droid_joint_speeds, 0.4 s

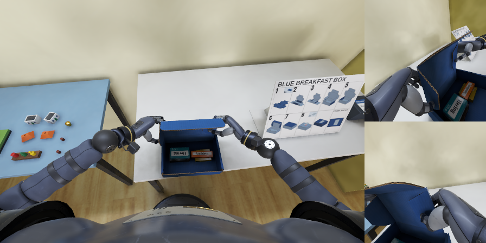R joints -9 40 -21 107 109 -23 -23, 434 -115 163, 7 88 -48, 95 8 29, 4, tips 15 39 122, 21 59 124, 4 58 123, -12 58 122, -28 61 109. L joints 3 47 -37 123 38 -33 29, 410 85 160, 6 -50 -86, -87 40 -29, 50, tips 15 -15 124, 21 -79 125, 4 -79 125, -12 -80 122, -28 -82 109. Torso joints 809. Base. Head 0 58. Camera 119 0 726, 53 0 -85, 0 -100 0

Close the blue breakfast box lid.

[0.01, 0.00, 0.00, -0.01, 0.00, 0.00, 0.01, 1.00, 0.005, 0.037, -0.021, 0.000, -0.018, -0.010, 0.001, -0.011, -0.006, 0.000, 0.000, 0.000, 0.000, 0.000, 0.000, 0.00, 0.00, 0.00, 0.00, 0.00, 0.00, 0.00, 0.48, -0.001, 0.003, 0.000, -0.003, 0.001, 0.000, 0.000, 0.000, 0.000, 0.000, 0.000, 0.000, 0.000, 0.000, 0.000, 0.000, 0.000, 0.000, 0.000, 0.00, 0.00]
